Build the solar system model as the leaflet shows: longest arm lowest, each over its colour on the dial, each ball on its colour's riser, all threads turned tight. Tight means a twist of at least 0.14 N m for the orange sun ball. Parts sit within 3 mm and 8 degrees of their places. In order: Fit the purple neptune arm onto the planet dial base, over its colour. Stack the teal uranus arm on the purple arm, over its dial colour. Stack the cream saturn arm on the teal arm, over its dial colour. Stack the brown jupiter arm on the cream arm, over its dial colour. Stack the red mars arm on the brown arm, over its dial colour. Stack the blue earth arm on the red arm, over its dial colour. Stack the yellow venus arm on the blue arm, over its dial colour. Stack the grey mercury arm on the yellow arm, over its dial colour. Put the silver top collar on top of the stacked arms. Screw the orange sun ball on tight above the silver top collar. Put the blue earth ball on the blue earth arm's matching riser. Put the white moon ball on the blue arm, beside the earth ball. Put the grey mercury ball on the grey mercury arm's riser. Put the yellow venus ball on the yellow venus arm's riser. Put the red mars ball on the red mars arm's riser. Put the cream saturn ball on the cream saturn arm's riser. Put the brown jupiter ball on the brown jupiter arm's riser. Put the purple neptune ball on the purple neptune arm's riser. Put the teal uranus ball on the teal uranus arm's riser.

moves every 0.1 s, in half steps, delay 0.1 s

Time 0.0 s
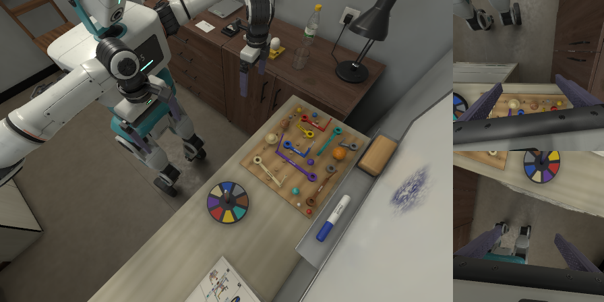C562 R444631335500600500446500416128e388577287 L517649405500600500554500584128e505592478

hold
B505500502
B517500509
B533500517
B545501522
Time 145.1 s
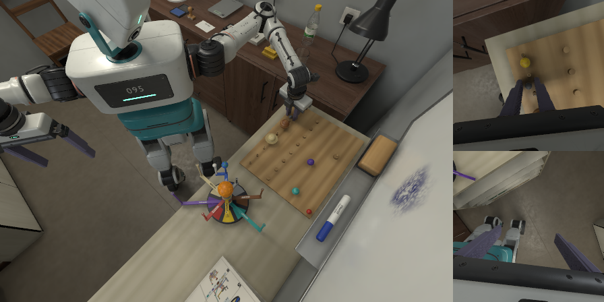C562 R376631315500600500402500480128e305586326 L565694397516598513564500423028e527615457

hold
hold
L500494500e498506501
L498478496e498508501
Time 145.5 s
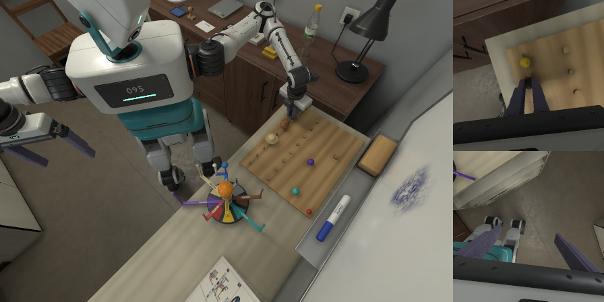C562 R376631315500600500402500480128e305586326 L565693397516598513564500423015e527615458

L493458483
L482442453
L472434425
L465436408
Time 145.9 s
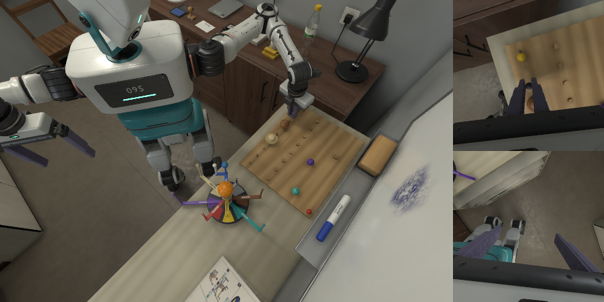C562 R376631315500600500402500480128e305586326 L562683390516598513564500423015e530615455

L457444401e577482414
L451450399
L447456399
L444456398
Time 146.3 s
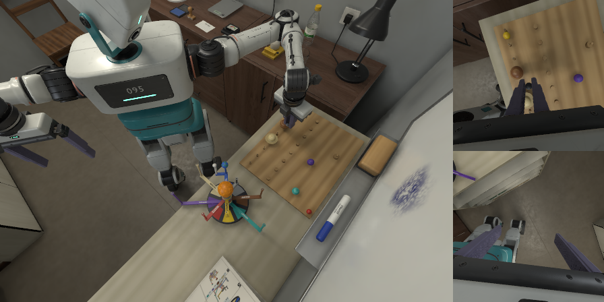C562 R376631315500600500402500480128e305586326 L552671368516598513564500423015e546612437

L441458400
L437460402
L435462403
L432464405e506482366
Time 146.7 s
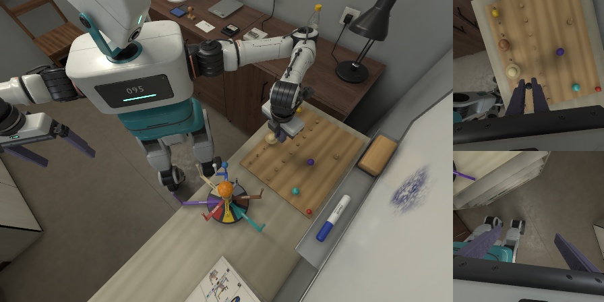C562 R376631315500600500402500480128e305586326 L539661346516598513564500423015e557611409

L426464408e493472370
L423466410e480464377
L420466413e471452389
L415468416e458430398
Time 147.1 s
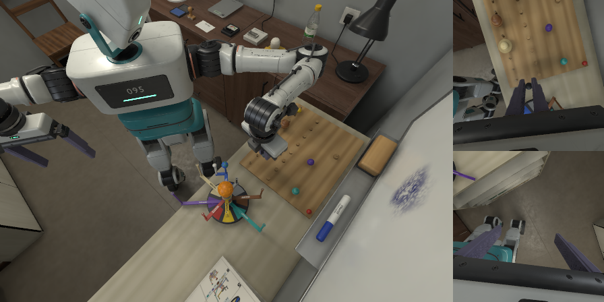C562 R376631315500600500402500480128e305586326 L522653326516598514564500423015e555605379

L412474422e445418409
L410478428e436418421
L421484440498500501500e442446433
L443498460e460478453
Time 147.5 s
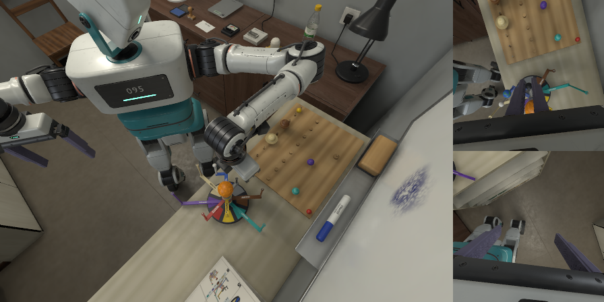C562 R376631315500600500402500480128e305586326 L503647309517598514564500423015e543588358

L466508479
L487506493
L497502499
hold
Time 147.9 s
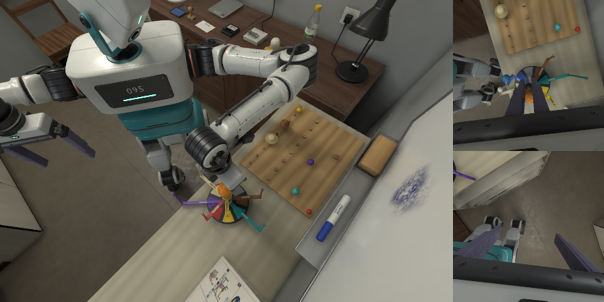C562 R376631315500600500402500480128e305586326 L497648305516598514564500423015e537585351

L500500500
L503502501
L508506507
L515510512
L519510515
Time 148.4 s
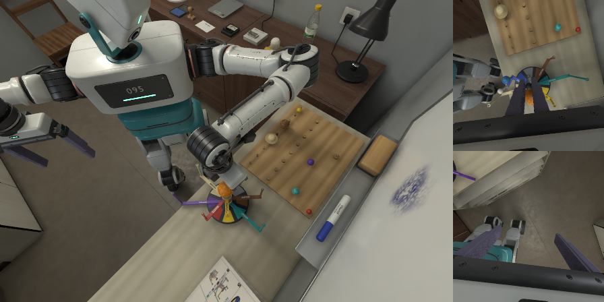C562 R376631315500600500402500480128e305586326 L497649306516598513564500423015e538586352

L518510513
L512510510
L506510506
L501510502
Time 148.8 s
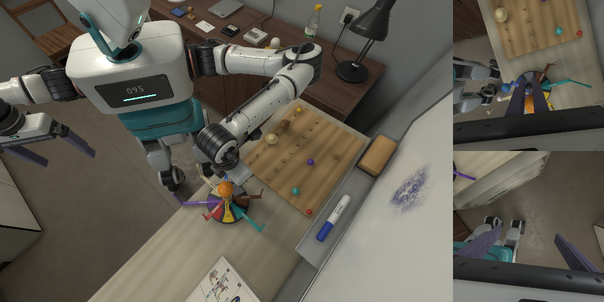C562 R376631315500600500402500480128e305586326 L501651309516598513564500423015e541588355

L500510500
L500512500
L502512499
L502512499
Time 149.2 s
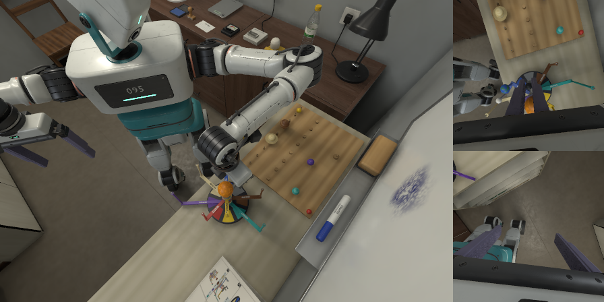C562 R376631315500600500402500480128e305586326 L501654309516598513564500423015e542589355

L500508500
hold
hold
L500500500500500500511
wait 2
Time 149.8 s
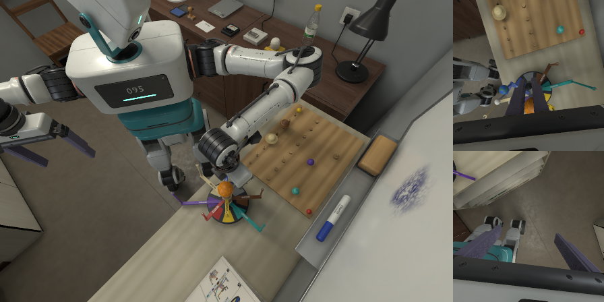C562 R376631315500600500402500480128e305586326 L501655309516598513564500423015e542589355

hold
hold
hold
L500500500500500500508
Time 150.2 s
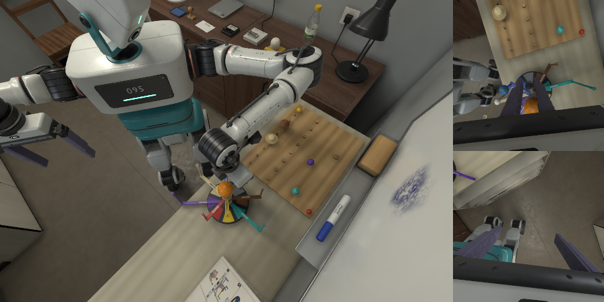C562 R376631315500600500402500480128e305586326 L501655309516598513564500423026e542589355

L500488500
L502472504
L523476522500498500500
L549494546500494500500
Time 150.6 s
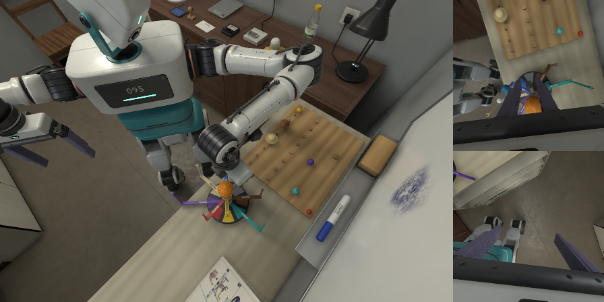C562 R376631315500600500402500480128e305586326 L502651310516598513564500423034e542589355

L570512569500492500500e548520583
L582524583500492500500
L582532590500492500500
L581534593502492499500
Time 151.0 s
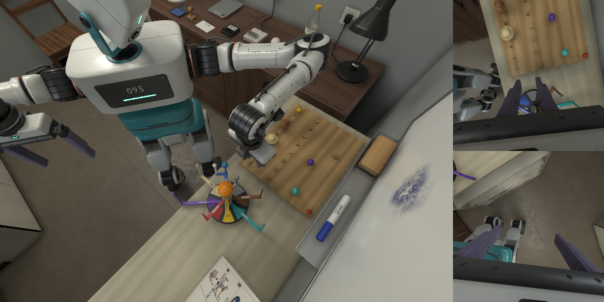C562 R376631315500600500402500480128e305586326 L516654323515598513568500427034e552593373

L582534595502492499500
L580536596502492499500
L576536598502492499500
L575536599502492499500
